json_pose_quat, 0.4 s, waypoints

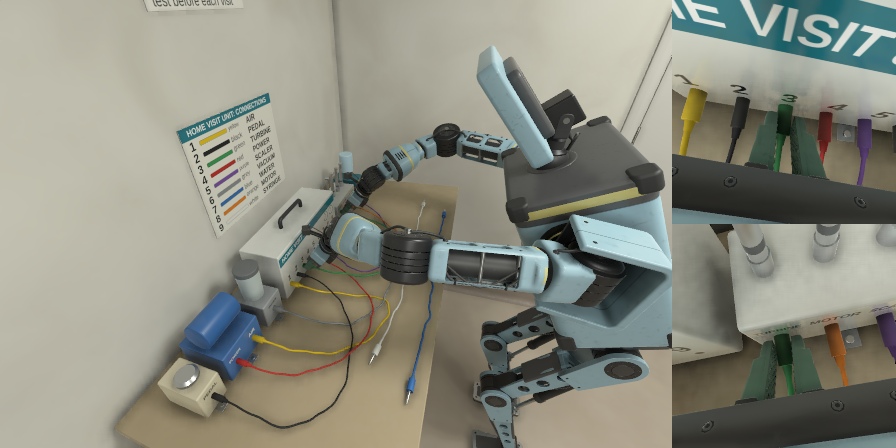R 737 -205 48, 62 0 -78, 0 -100 1, 17. L 730 149 52, 63 -1 -78, -4 -100 -2, 15. Base. Camera 304 817 729, 35 -75 -56, -93 -37 -9
{"right": {"position": [0.737, -0.205, 0.048], "rotation": [0.003, 0.944, 0.003, 0.330], "gripper": 0.017}, "left": {"position": [0.730, 0.149, 0.052], "rotation": [0.001, -0.942, 0.020, -0.334], "gripper": 0.015}, "base": [0.000, 0.000, 0.000]}

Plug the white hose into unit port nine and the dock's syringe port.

{"right": {"position": [0.735, -0.206, 0.049], "rotation": [0.004, 0.944, 0.002, 0.330], "gripper": 0.028}, "left": {"position": [0.729, 0.148, 0.054], "rotation": [0.000, -0.942, 0.021, -0.336], "gripper": 0.029}}
